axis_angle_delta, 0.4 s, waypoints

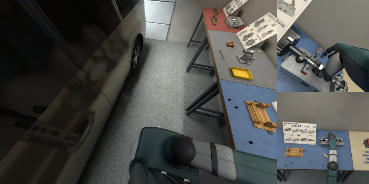R 24 -762 135, 0 -3 -100, -7 -100 3, 30, tips 13 16 124, 21 78 125, 6 45 62. Base. Camera 7 191 680, 52 14 -84, 26 -97 0

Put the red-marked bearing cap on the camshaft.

position: 1.3 1.2 4.3; rotation: -1.00 0.02 0.07 9.4; gripper: 3.0; thumb: 0.0 0.0 0.1; index: 0.0 0.0 0.0; middle: 0.0 0.0 0.0
base: 0.0 0.0 0.0
